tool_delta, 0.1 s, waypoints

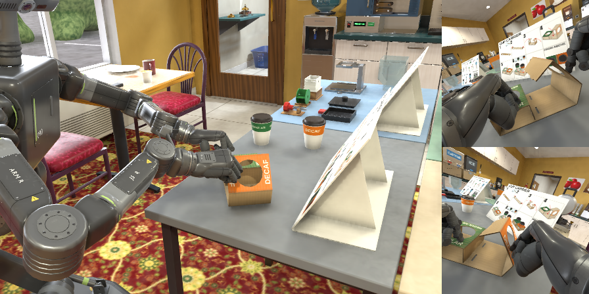R 11 471 891, 41 81 42, 89 -45 0, 0, tips 21 44 81, 17 48 125, 6 43 75, -10 40 66, -22 39 60. L 1 499 1035, 49 82 -29, -87 49 -10, 0, tips 21 -44 80, 17 -48 124, 6 -43 75, -10 -40 66, -23 -39 60. Base. Camera 566, -1 40 92, 100 4 0

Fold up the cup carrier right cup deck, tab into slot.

R516495515500500499500t500500500i500501500m500500500r500500500l500500500 L499504504499500500500t501500500i500499500m500500500r500500500l500501501 B500499500
